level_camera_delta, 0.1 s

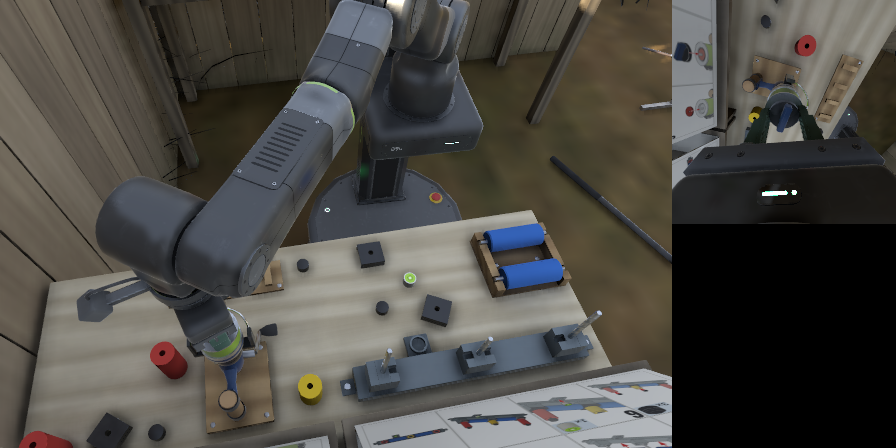R -150 559 218, 0 100 0, -51 0 86, 41. Camera 750, 1 83 55, 100 -1 0

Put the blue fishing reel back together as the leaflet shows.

R500499500500549500489
